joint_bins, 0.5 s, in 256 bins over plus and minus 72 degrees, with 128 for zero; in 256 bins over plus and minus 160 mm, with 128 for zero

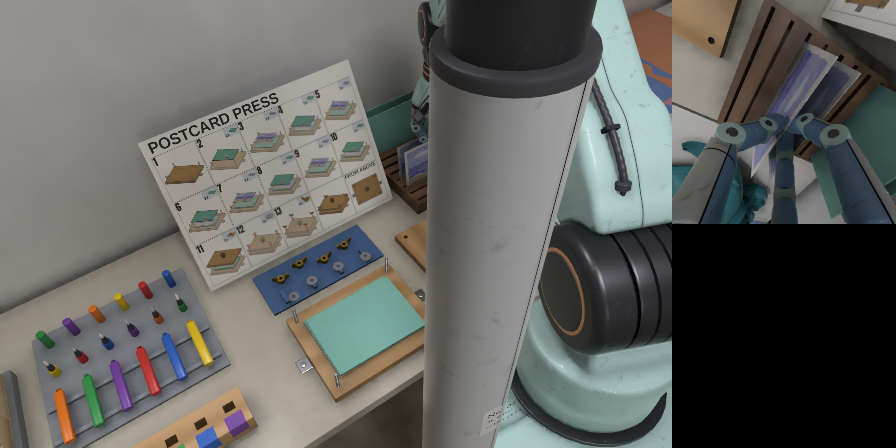R joints 16 46 91 2 40 -24, 528 -158 886, -1 0 -100, 99 11 0, 0, tips 0 -7 147, 5 5 147, -6 5 146. Torso joints 319. Base. Camera -150 318 1559, 63 -22 -75, -42 -90 -8

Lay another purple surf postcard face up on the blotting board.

129 118 133 126 136 129 0 128 128 128 128 128 128 128 128 128 128 128 128 128
